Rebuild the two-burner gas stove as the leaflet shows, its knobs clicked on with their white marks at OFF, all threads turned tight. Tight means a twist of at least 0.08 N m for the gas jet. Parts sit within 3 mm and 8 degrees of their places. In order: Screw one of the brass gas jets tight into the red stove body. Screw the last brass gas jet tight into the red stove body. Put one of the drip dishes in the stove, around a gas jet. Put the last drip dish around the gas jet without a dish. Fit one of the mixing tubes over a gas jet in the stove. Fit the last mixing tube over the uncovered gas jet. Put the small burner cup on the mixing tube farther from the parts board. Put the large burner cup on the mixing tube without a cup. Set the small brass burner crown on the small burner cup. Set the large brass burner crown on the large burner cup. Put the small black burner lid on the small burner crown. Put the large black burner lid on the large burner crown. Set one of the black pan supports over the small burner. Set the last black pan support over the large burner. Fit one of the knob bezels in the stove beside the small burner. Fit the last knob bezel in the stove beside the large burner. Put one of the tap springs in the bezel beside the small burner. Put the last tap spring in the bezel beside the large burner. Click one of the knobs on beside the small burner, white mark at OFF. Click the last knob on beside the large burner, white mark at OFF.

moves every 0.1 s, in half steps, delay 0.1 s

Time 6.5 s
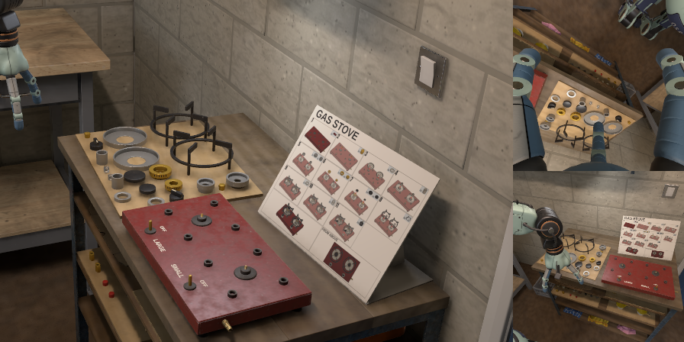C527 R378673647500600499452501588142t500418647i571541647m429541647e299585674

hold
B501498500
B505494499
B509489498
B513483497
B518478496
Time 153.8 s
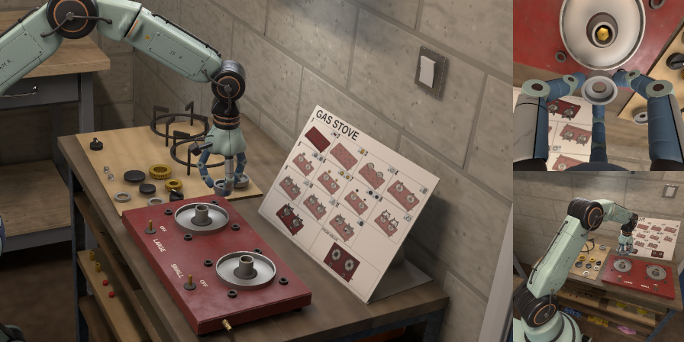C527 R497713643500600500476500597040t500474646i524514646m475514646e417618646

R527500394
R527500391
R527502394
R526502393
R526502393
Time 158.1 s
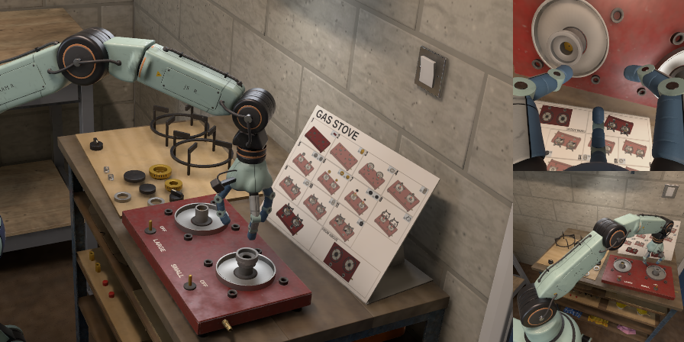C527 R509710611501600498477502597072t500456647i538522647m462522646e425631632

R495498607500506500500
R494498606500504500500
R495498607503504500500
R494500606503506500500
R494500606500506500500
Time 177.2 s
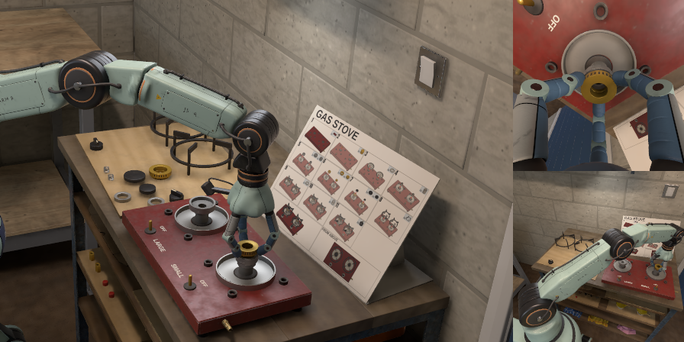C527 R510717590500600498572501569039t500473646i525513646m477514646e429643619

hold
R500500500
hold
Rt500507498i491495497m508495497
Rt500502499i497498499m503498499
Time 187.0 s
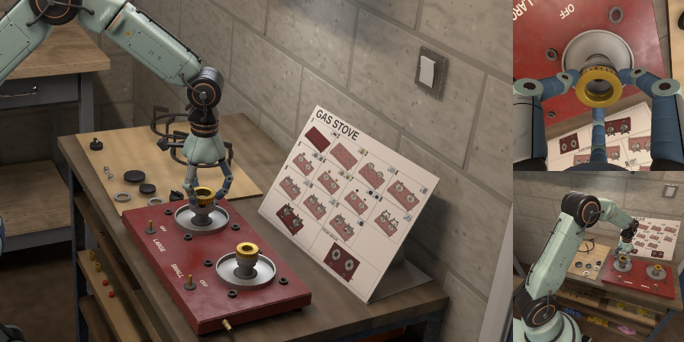C527 R485715640501600499552500586053t500466646i530517646m470518646e409609645

R500514500
R500512500
R500508500
hold
hold
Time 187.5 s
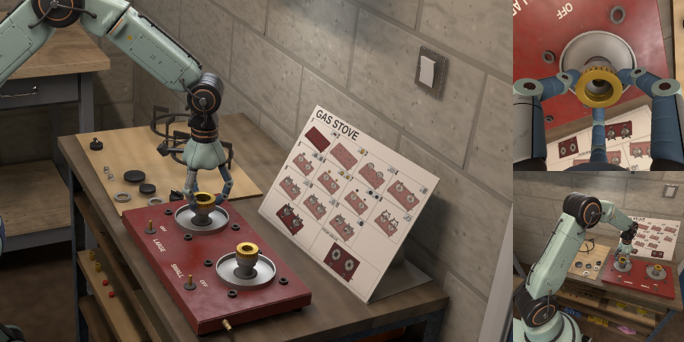C527 R485717640501600499552500586055t500465646i531518647m469518646e410610645

Rt500505499i494496499m506496499
Rt500499500i499500500m501500500
Rt500498500i502501500m498501500
Rt500496500i503502500m497502500
Rt500493500i506503500m494504500
Ri505503500
Rm497502500
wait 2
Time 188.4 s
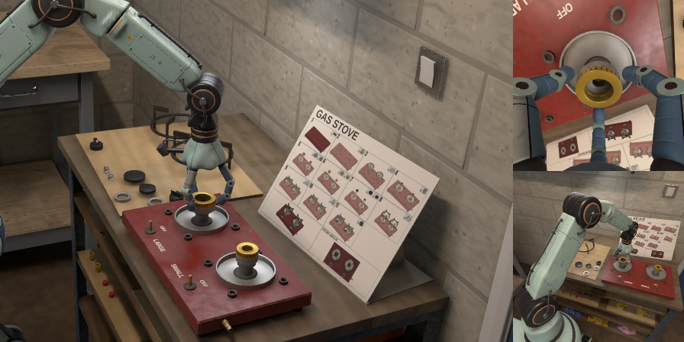C527 R485717640501600499552500586069t500458646i537521646m463522646e410610645

hold
R498484501t500505500i496498500m504497500
R495468504
R483464523500496500500t500505500i496498500m504497500
R467472544500492500500t500501500i499499500m501499500
R452482563500486500500t500504499i495497499m505497499
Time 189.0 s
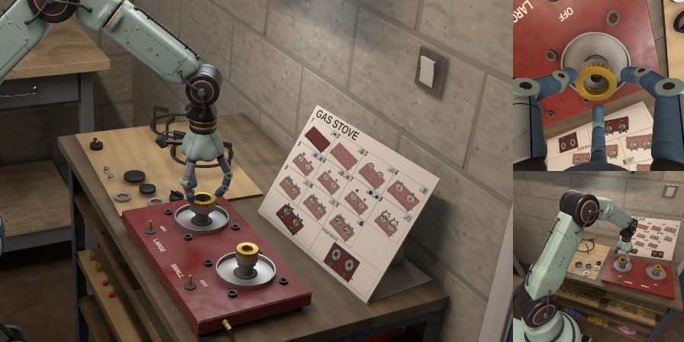C527 R482711644501600499550500587060t500463646i533519647m467519646e404606648

R441492575498478501500t500502500i497498500m503499500
R439498579498472501500t500503499i496498499m504498499
R438500581501468502500t500499500i500500501m500500501
R439502579501466502500t500500501
R439508579501466502500
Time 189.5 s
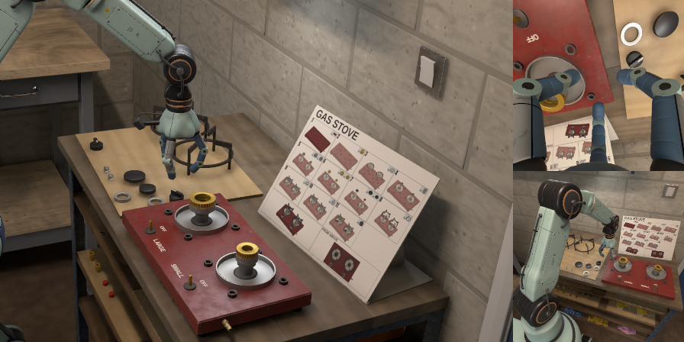C527 R466710665502600499527501596053t500465646i530517646m470517646e393598655

R441520578501466502500
R444532573500466503500
R453548562500466503500
R464560547501470502500
R477568531503476500500
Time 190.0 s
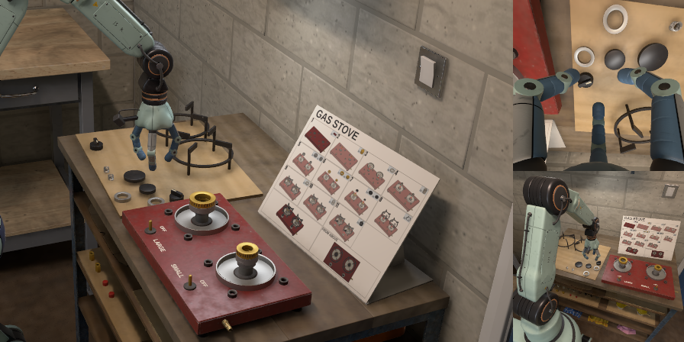C527 R452719684501600499495501600054t500465647i531518647m470518647e391599662

R485568519502484499500
R494556508500492500500
R500536503
R500518500
hold
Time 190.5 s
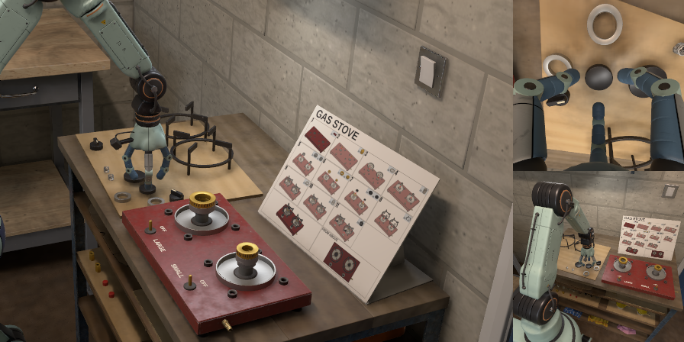C527 R449733688501600499484501599054t500465647i531518647m470517647e397604666

hold
hold
R500512500
R500522500
R500526500
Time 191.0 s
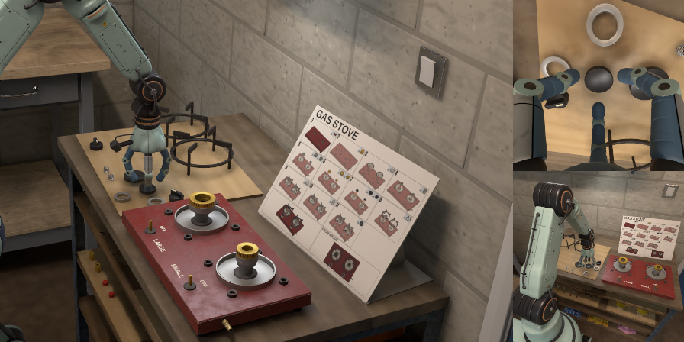C527 R449735688501600499485501599054t500465647i531518647m470517647e399605667

R500522500
hold
R500504500
hold
hold
Rt500506500i495497500m505497500
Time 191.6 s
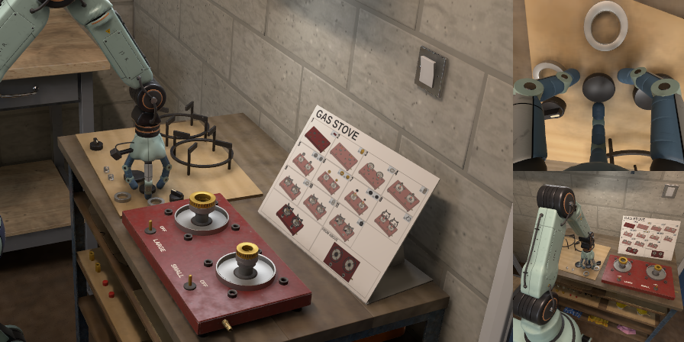C527 R449739688501600499485501599054t500465647i531518647m470517647e400607668

hold
Rt500506500i495497500m505497500
Rt500506500i495497500m505497500
Rt500506500i495497500m505497500
Rt500501500i495497500m505497500
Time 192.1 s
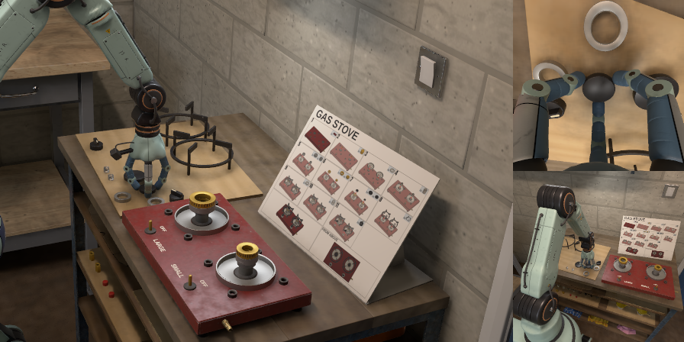C527 R449739688501600499485501599039t500474648i524514648m476514648e400607668

Rt500504498i495497498m505497498
Rt500508496i490494495m510494495
Rt500512495i486492493m514492493
Rm513493494
hold
hold
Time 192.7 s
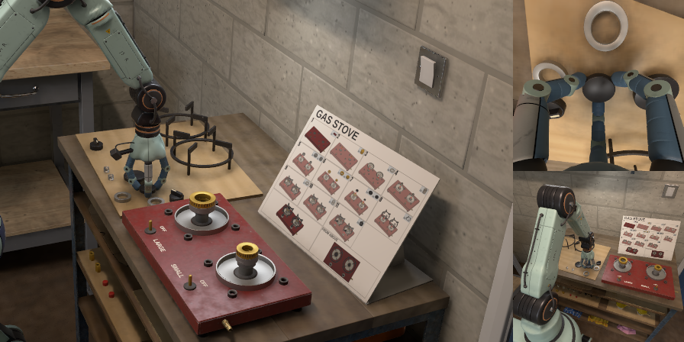C527 R449739688501600499485501599036t500475646i523513647m477513647e400607668

R502478499
R503454497
R506430492
R513416481
R522416465
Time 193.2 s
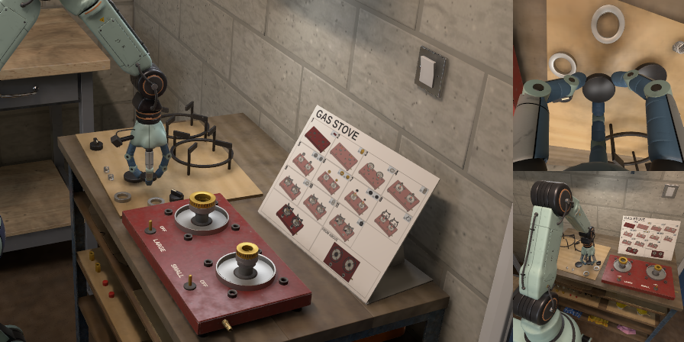C527 R450725686501600499485501599036t500475646i523513647m477513647e393600663

R532426448
R543440434
R549456423
R555470417500500500500
R557480413
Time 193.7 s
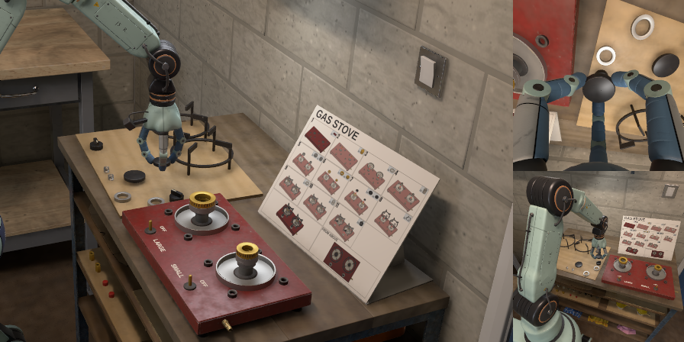C527 R462710667501600500485500599036t500475646i523513647m477513647e391598655

R557488410
R559494409
R560500408
R559500406
R559500409
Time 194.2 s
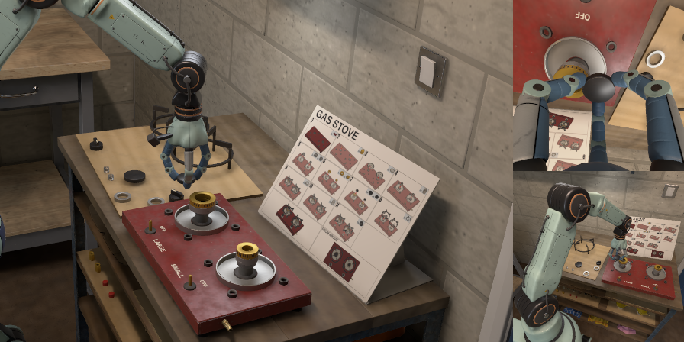C527 R478708641500600500485500599036t500475646i523513647m477513647e402604646

R559500409
R559500409
R559500409
R560500408
R560502408
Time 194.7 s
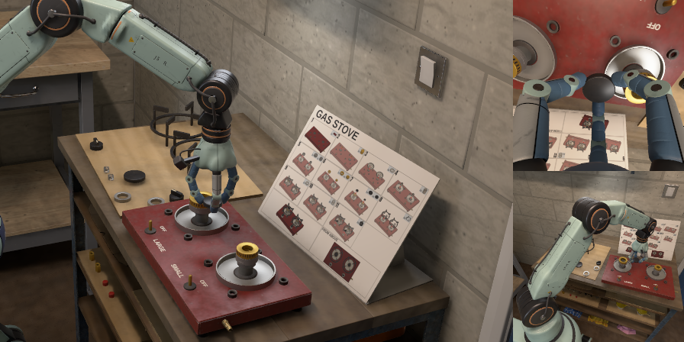C527 R494708616500600500485500599036t500475646i523513647m477513647e415616634

R559502409
R557504410500500497500
R551506421
R543508434
R527512458
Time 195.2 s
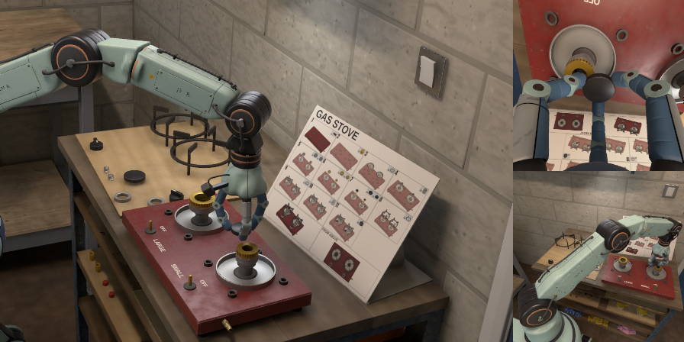C527 R509709593501600500485500599036t500475646i523513647m477513647e427637621

R513516481
R505510493
hold
hold
hold
R500506500
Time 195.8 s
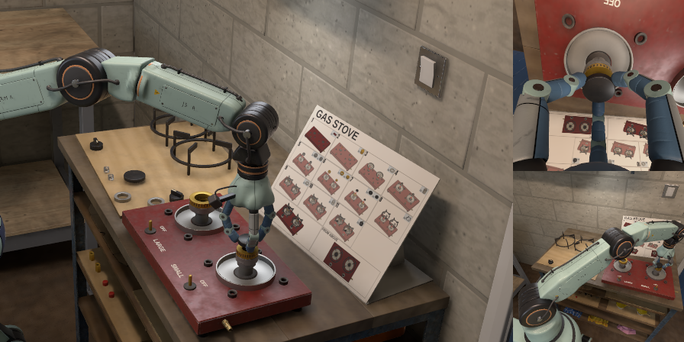C527 R510712590501600500485500599036t500475646i523513647m477513647e428641619

R499512498
R499514498
R500512500498500501500
R500508500
hold
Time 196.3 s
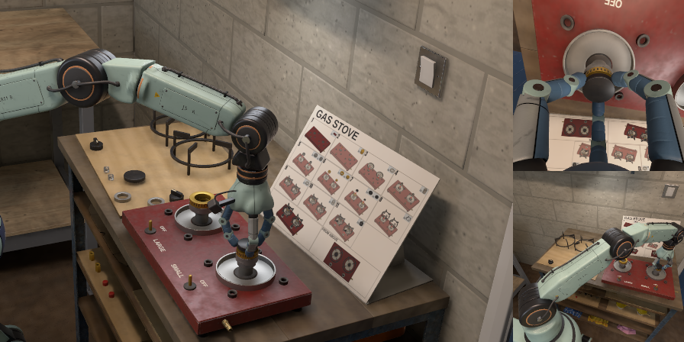C527 R510715590501600499485501599036t500475646i523513647m477513647e428642619

hold
hold
Rt500505498i494496497m507496497
Rt500499500i500499500m501500500
Rt500498500i502501500m498501500
Rt500496500i503502500m496502500
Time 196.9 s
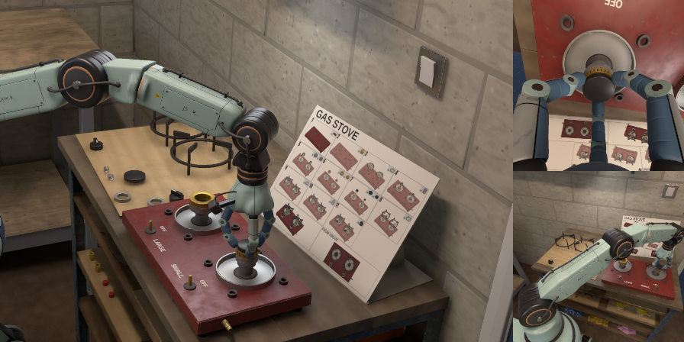C527 R510715590501600499485501599040t500473647i525514647m476514647e428642619

Rt500493500i506504500m494504500
hold
Ri503502500
R500496500t500495500i504503500m496502500
R500482503t500492500i506504500m493504500
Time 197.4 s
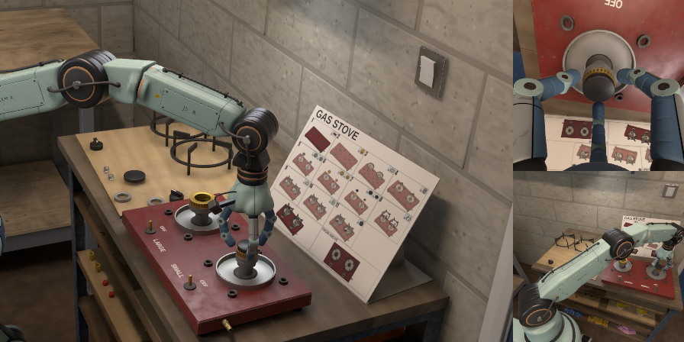C527 R510714590501600499485501599055t500465647i531518647m469518647e428642619

R495468507
R481466527
R468470552i502501500
R455480573
R446492584
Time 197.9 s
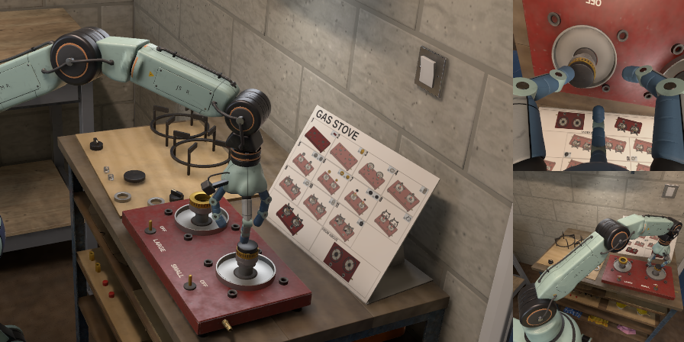C527 R504707600501600499485501599068t500458647i536521647m464521647e422627626

R443496590
R441498591
R441500591
R443500590
R443500587
